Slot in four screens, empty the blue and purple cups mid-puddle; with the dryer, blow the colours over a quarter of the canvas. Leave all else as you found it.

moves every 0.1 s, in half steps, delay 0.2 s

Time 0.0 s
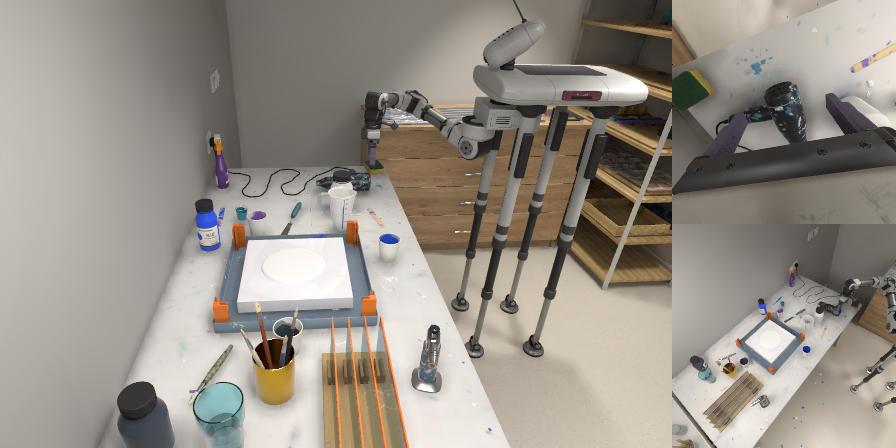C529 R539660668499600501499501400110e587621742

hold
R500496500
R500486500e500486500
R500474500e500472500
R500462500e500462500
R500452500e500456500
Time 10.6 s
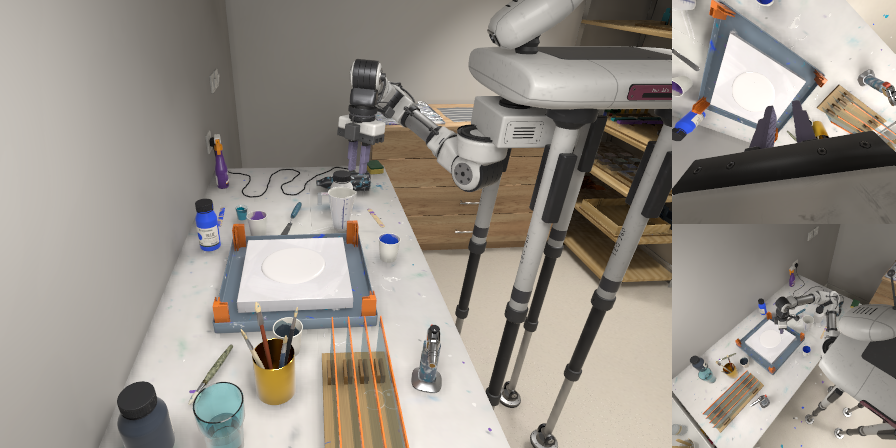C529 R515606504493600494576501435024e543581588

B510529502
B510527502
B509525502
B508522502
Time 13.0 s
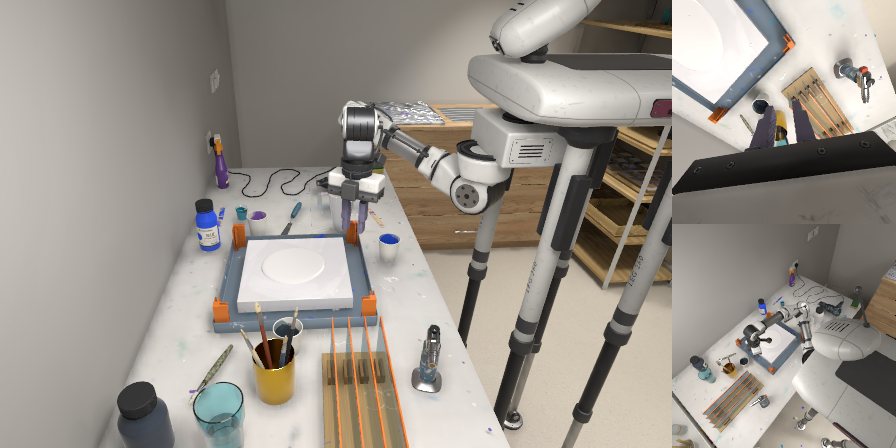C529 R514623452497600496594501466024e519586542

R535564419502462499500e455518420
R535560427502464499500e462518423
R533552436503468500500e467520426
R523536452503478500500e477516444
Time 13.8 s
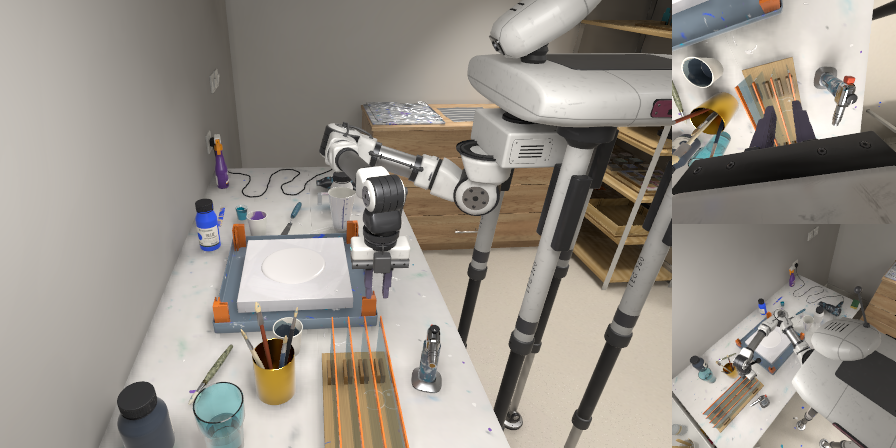C529 R525642428499600500600501506024e506591516

hold
hold
hold
hold
R503502487
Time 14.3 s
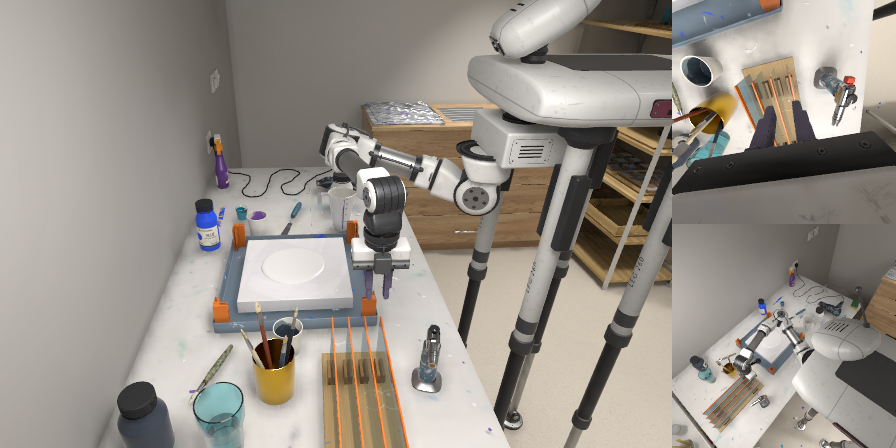C529 R525642428499600500600501506024e506591516

R506504469
R508508441
R512510417
R517512401
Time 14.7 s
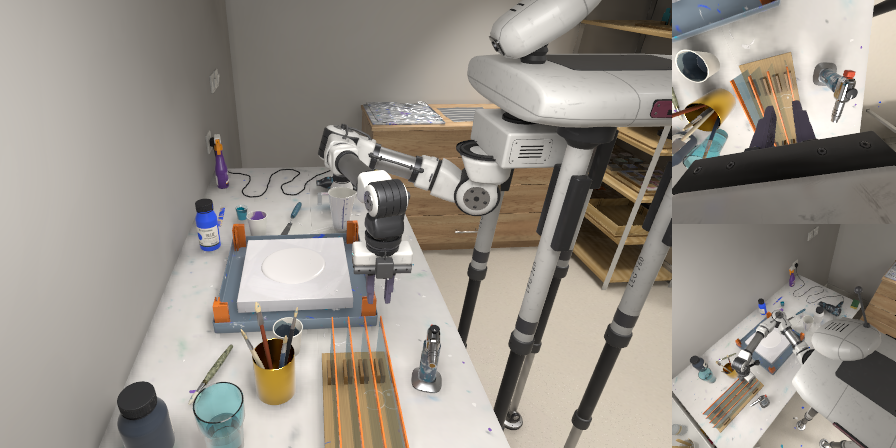C529 R526643421499600500600501506024e504591509

R519514394
R517518392
R515528399
R512558430
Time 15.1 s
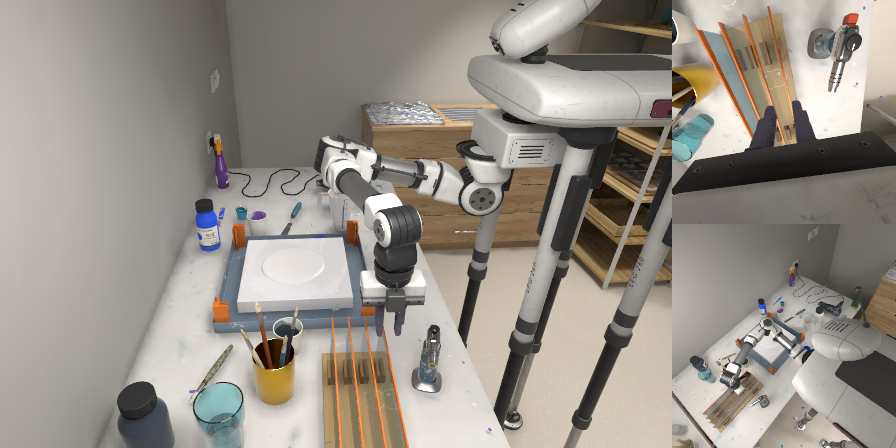C529 R529646399499600500600501506024e503592485

R505586465
R500590490
R500576497
R500554500
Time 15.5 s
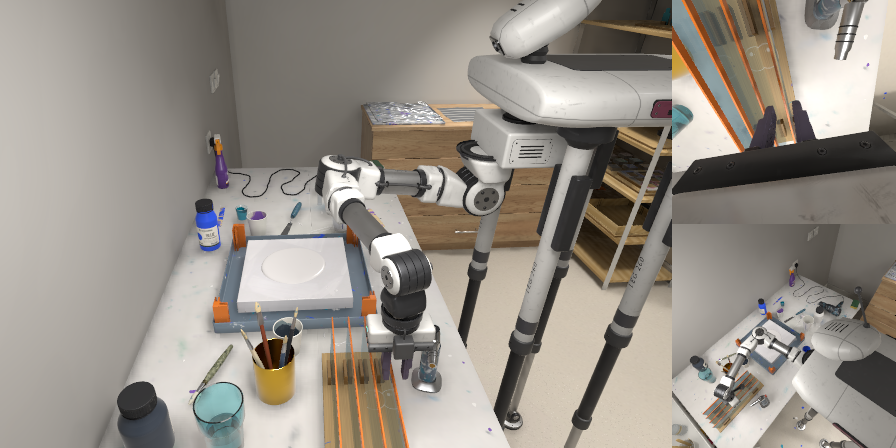C529 R530662389499600500600501506024e504599475

R500536500
R500518500
R500506500
hold
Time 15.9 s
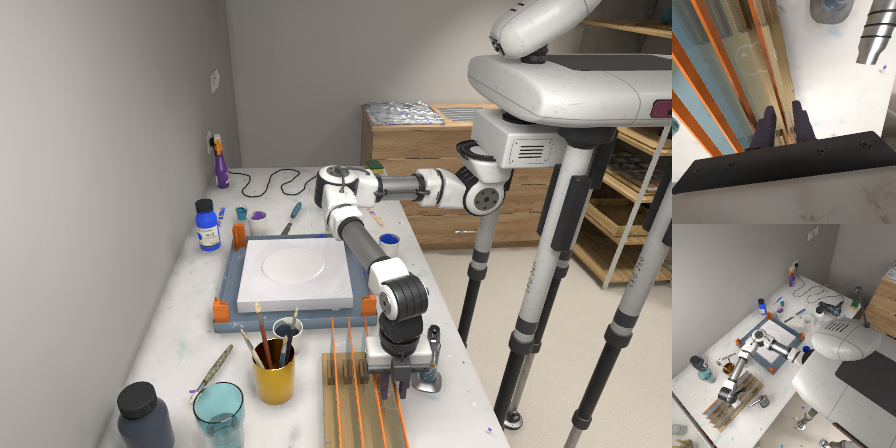C529 R531671389499600500600501506024e503604474

hold
R498500501500500500476
hold
hold
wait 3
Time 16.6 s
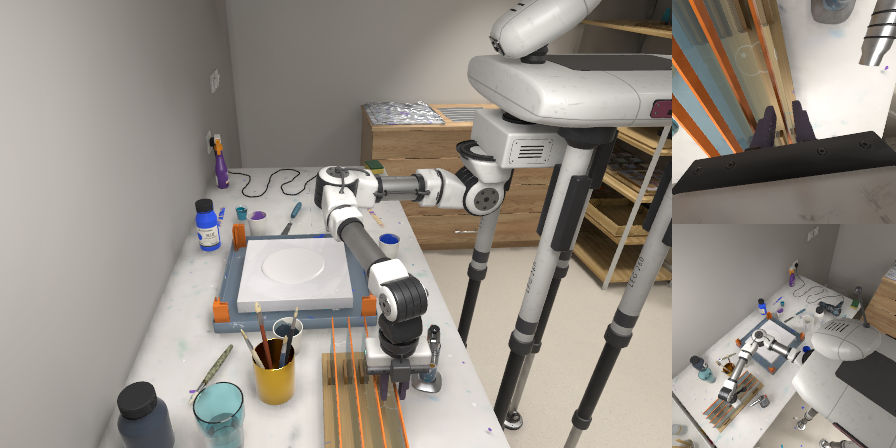C529 R530671389499600500600501506012e503604474

hold
hold
R503486500
R503472500
R502450499
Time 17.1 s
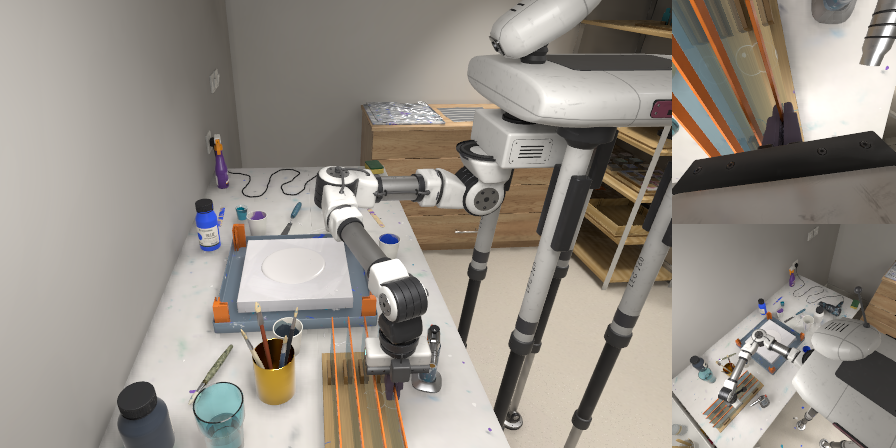C529 R530671389499600500600501506003e503603474

R500434500
R500414500
R500400500
R503394500
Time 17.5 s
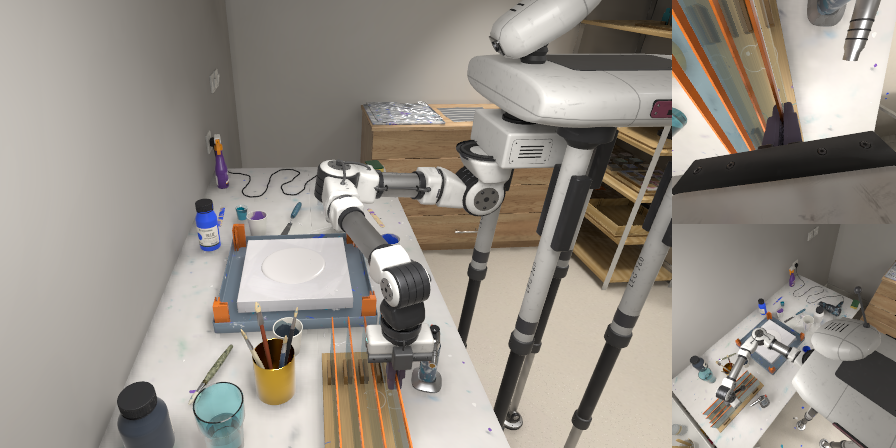C529 R530659389499600500600501506003e504596475

R500392500
R500392500
R500392500
R501392502
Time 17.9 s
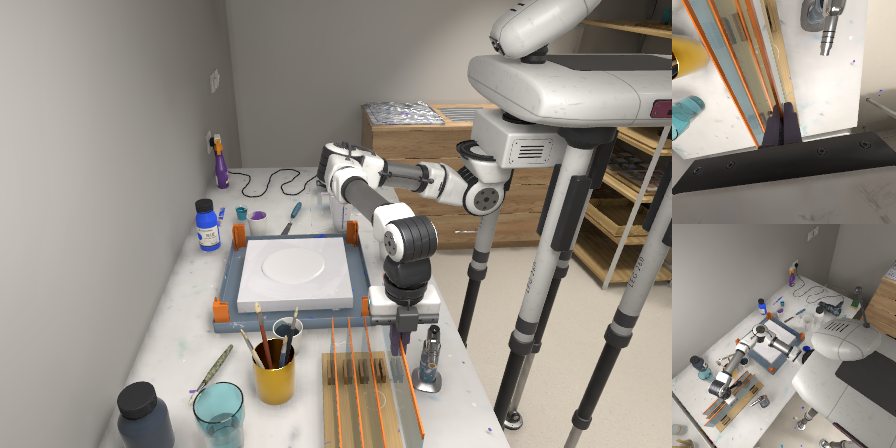C529 R531636389499600500600501506003e507586475

R498396507500502500500
R486412530500512500500
R472436560500522500500
R462468583500528500500e496478586
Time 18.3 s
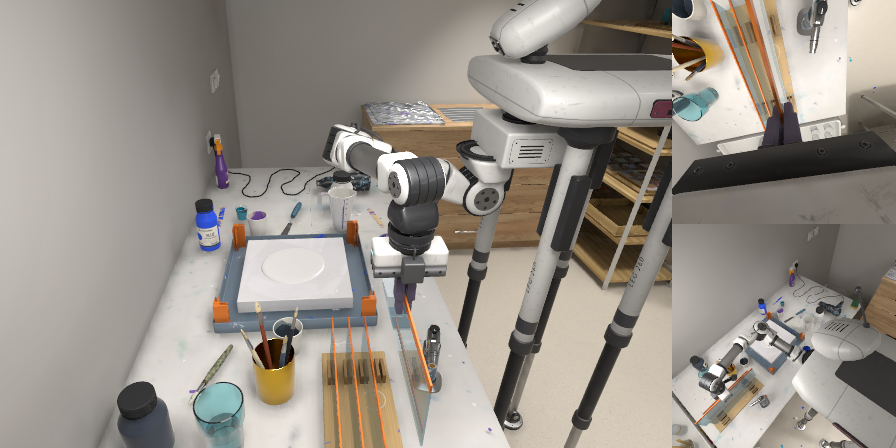C529 R530613390499600500600501504003e510576477

R458494594500532500500
R455506597500534500500
R454508598500534500500
R457504598502534499500
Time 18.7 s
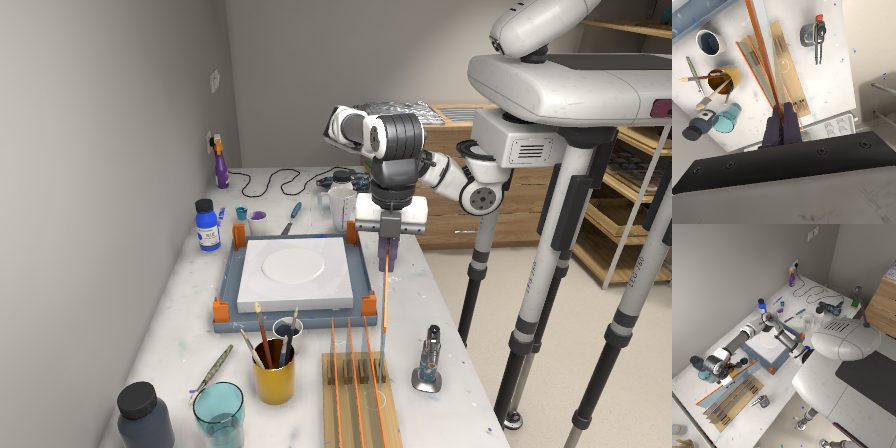C529 R522608409499600499598501482003e509574498

R457502598502534499500
R457500598502534499500
R457500598500534500500e529504595
R457500598501534502500
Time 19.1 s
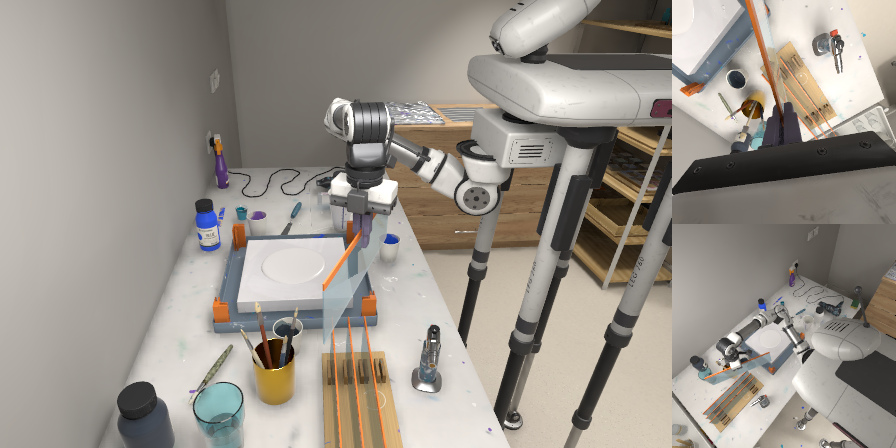C529 R513609430499600499591500457003e512576519

R454498598501536502500
R455498597502534499500
R457500598502534499500
R457500598500534500500
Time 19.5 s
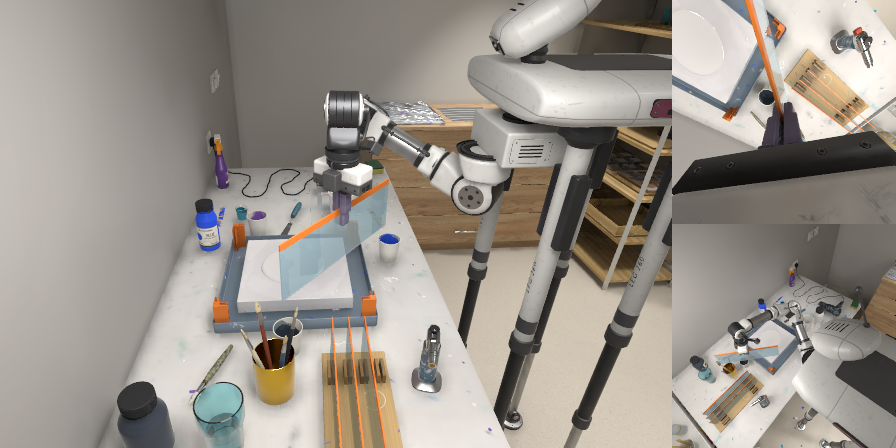C529 R503609452499600500576501435003e520578538

R457500598500534500500e546508565
R455502597500534500500e546508558
R455508597501534502500e543512552
R457520595500534500500e551500549
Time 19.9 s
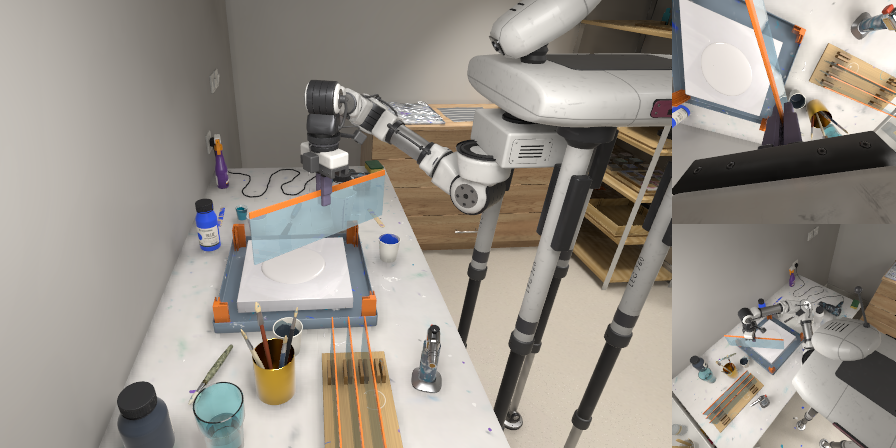C529 R494609473499600500557500418003e529581553

R457532593500532500500e555492545
R462546586500530500500e545504538
R464560579501528502500
R466570572501524502500
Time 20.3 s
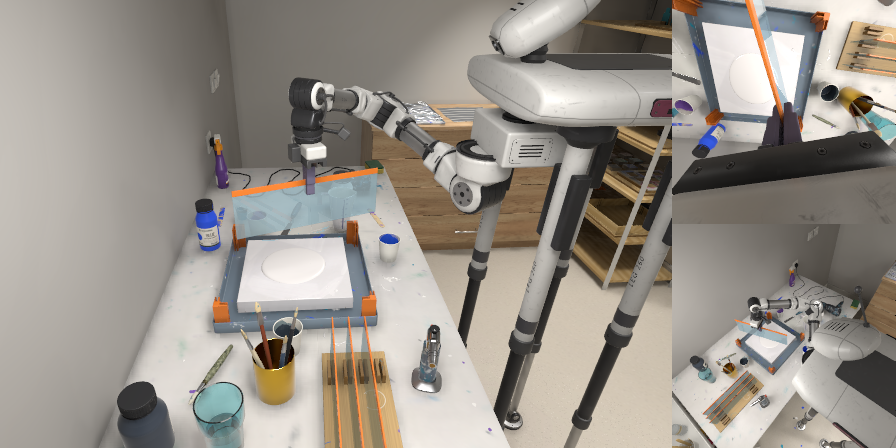C529 R485614494499600500535500406003e540582563

R470574567502522499500
R473572561500522500500
R476564553500520500500
R482544538500514500500
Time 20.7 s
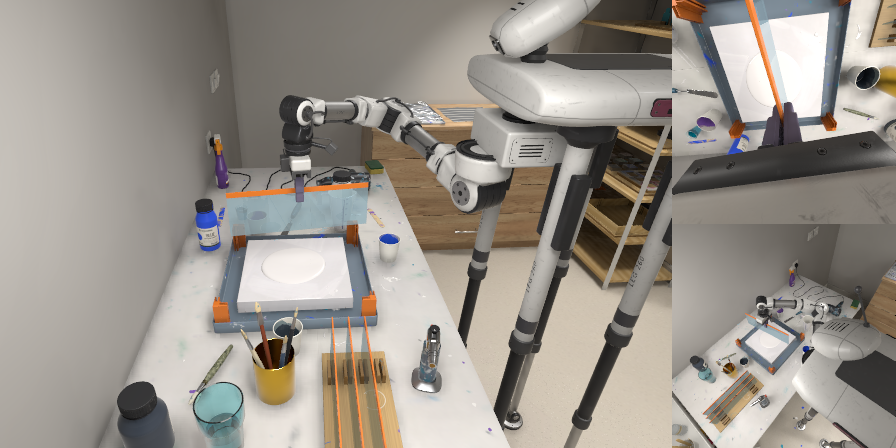C529 R478630509500600500517500401003e544591569

R489526525500508500500
R496512511
hold
hold
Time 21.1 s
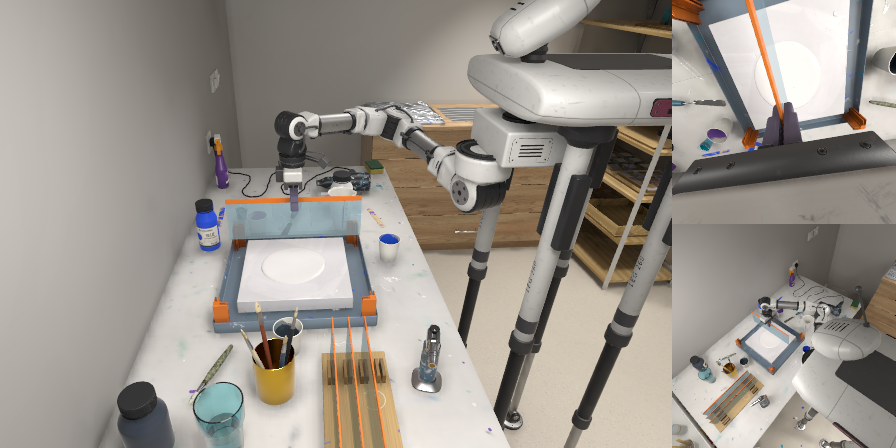C529 R475639517500600500508500400003e546595571

hold
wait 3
R499498508
R498498520
R497500537
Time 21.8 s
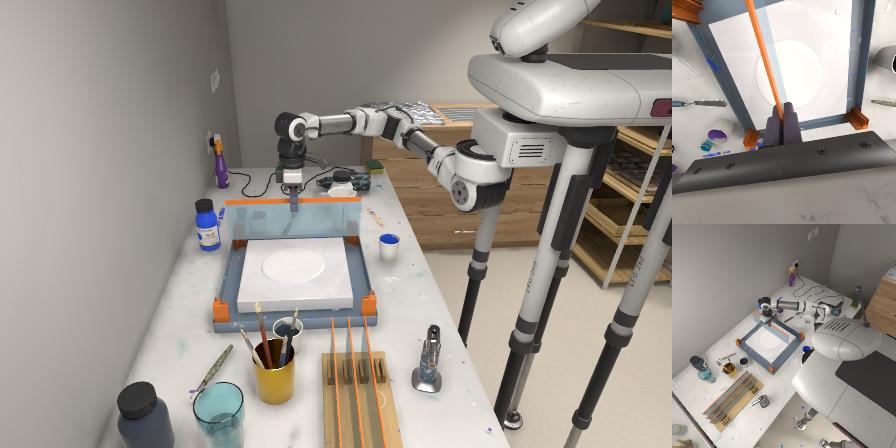C529 R475639517500600500508500400003e546594571

R494500552
R493500573
R492500587
R491500599
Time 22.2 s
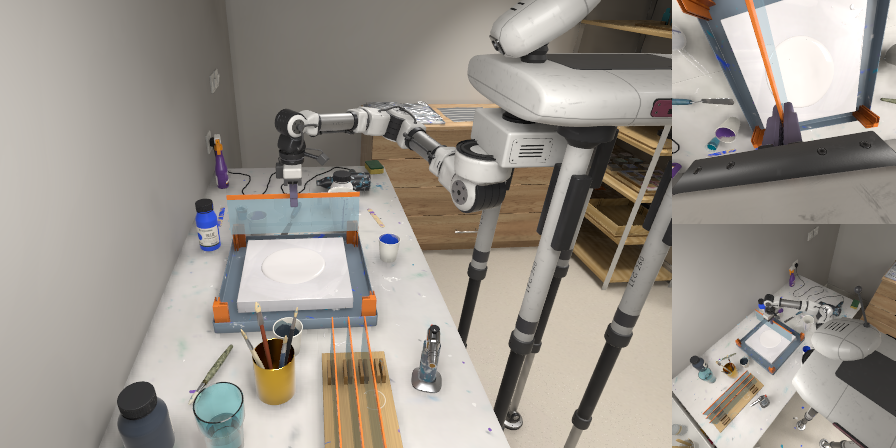C529 R474639529500600500508500400003e551596574

R489500603503500500500
R489500600
R491504590
R494518568
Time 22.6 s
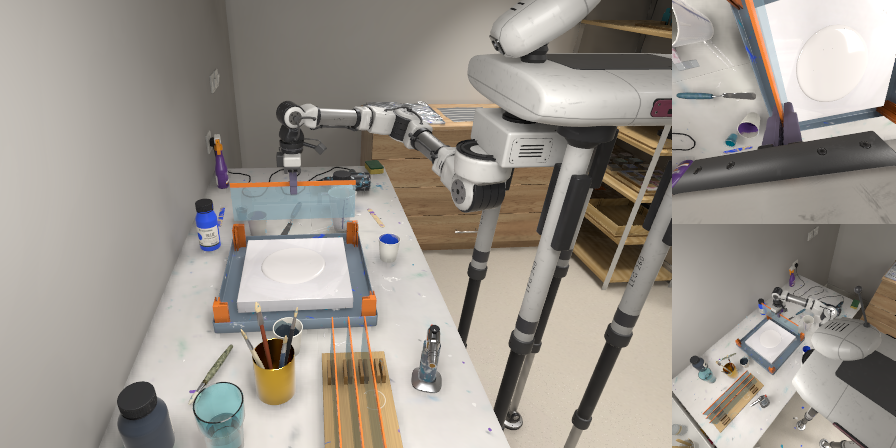C529 R472639550500600501508501400003e556597577

R496532545
R498540523
R499540506
R499530498
